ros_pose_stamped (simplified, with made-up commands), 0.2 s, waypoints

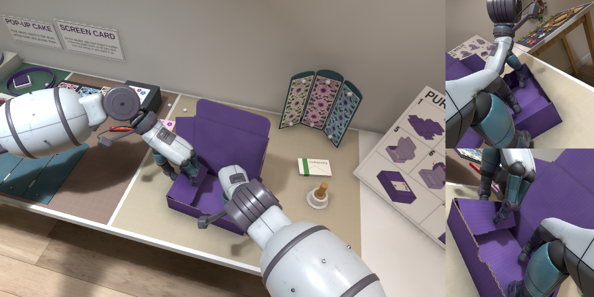R 648 -257 26, 13 -2 -99, 90 41 11, 25, tips 21 26 153, 22 89 155, 9 54 93. L 660 -118 55, -2 -18 -98, 12 98 -18, 22, tips 21 -29 153, 22 -89 155, 9 -54 93. Base. Camera 236 -320 745, 62 14 -77, 26 -97 3
right_pose: {position: {x: 0.6480, y: -0.2570, z: 0.0263}, orientation: {x: 0.541, y: 0.838, z: 0.026, w: 0.063}}
right_gripper: {position: 0.0249}
right_thumb: {thumb_x: 0.0215, thumb_y: 0.0264, thumb_z: 0.1531}
right_index: {index_x: 0.0220, index_y: 0.0891, index_z: 0.1545}
right_middle: {middle_x: 0.0089, middle_y: 0.0542, middle_z: 0.0931}
left_pose: {position: {x: 0.6602, y: -0.1176, z: 0.0548}, orientation: {x: -0.060, y: -0.994, z: 0.088, w: 0.005}}
left_gripper: {position: 0.0218}
left_thumb: {thumb_x: 0.0213, thumb_y: -0.0295, thumb_z: 0.1532}
left_index: {index_x: 0.0221, index_y: -0.0888, index_z: 0.1547}
left_middle: {middle_x: 0.0089, middle_y: -0.0545, middle_z: 0.0928}
base: {forward: 0.0000, left: 0.0000, turn_left: 0.000}

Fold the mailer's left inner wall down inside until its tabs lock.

right_pose: {position: {x: 0.6486, y: -0.2572, z: 0.0129}, orientation: {x: 0.543, y: 0.836, z: 0.035, w: 0.067}}
right_gripper: {position: 0.0264}
right_thumb: {thumb_x: 0.0262, thumb_y: 0.0253, thumb_z: 0.1536}
right_index: {index_x: 0.0222, index_y: 0.0893, index_z: 0.1543}
right_middle: {middle_x: 0.0089, middle_y: 0.0542, middle_z: 0.0932}
left_pose: {position: {x: 0.6620, y: -0.1176, z: 0.0454}, orientation: {x: -0.060, y: -0.998, z: 0.034, w: 0.001}}
left_gripper: {position: 0.0204}
left_thumb: {thumb_x: 0.0213, thumb_y: -0.0330, thumb_z: 0.1532}
left_index: {index_x: 0.0219, index_y: -0.0917, index_z: 0.1547}
